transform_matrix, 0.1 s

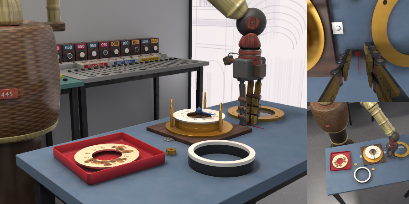R 467 647 22, 0 0 -100, -26 97 0, 26. Camera 1341 -67 334, -88 41 -23, 43 91 -1
matrix: -0.966 -0.257 0.005 0.467 -0.257 0.966 0.003 0.647 -0.005 0.002 -1.000 0.022; gripper: 0.026

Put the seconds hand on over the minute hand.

matrix: -0.966 -0.257 0.005 0.466 -0.257 0.966 0.004 0.647 -0.006 0.002 -1.000 0.019; gripper: 0.000
